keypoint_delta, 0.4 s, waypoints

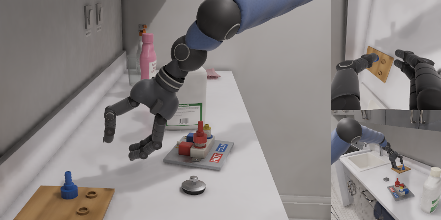R -98 353 892, -56 82 12, 82 55 15, 46, tips 0 -35 177, 15 33 178, -15 34 178. Base. Camera 469, 0 29 96, 100 0 0

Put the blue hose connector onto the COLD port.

R412520453532530443509498528t500499500i500500500m500501500 B500500500
